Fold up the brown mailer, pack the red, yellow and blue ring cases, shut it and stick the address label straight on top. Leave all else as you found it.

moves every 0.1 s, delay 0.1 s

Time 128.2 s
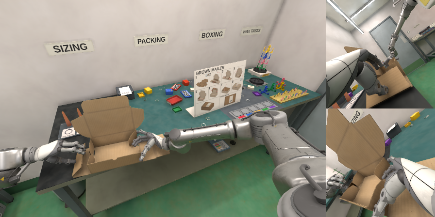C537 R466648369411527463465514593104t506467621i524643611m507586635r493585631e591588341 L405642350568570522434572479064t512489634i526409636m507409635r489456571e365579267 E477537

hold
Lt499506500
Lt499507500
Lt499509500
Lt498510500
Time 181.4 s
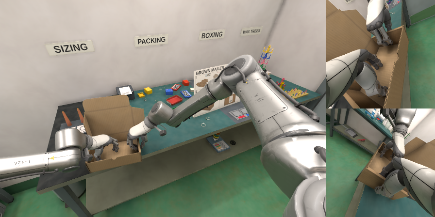C537 R469649370493600502402493480012t516533635i525560634m506561633r489546555e562549357 L434652361500600502445501416065t512490633i526409635m507410635r489457569e369567277 E477537

Rt500499499i500507501m500506501r500499509
Rt500499499i501507502m500506502r500500512
R505515500m500505502r500500514
Ri501503501r500499516
Rr500499515
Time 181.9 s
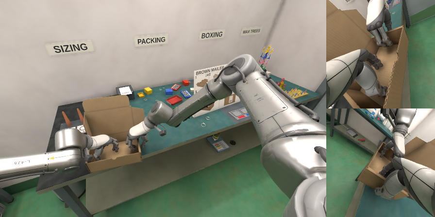C537 R469649370493600503402494480022t515531634i525569635m506569635r489546560e562549357 L434652361500600502445501416065t512490633i526409636m507410635r489457569e369567277 E477537

R503510500t500500501r500499519
R503499500r499501519
R503486500495500501500r499502518 Li500501500
R502473500495500507500
R503465500496500512500r500501501
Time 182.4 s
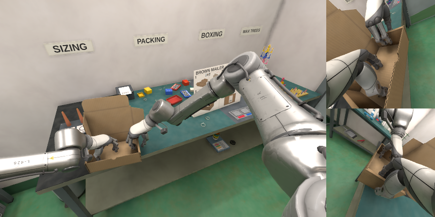C537 R470645369492600501402492481024t515531634i526570635m506570635r489544580e564546356 L434652360500600502445501416066t512492633i525411635m507410635r489457569e369567276 E477537

R504465499498502514500r501497493
R503472499500504515500r501497491
R501478500503506516500r500498492
R500482500505507517500r500500494
R500483499506508517500r500501497
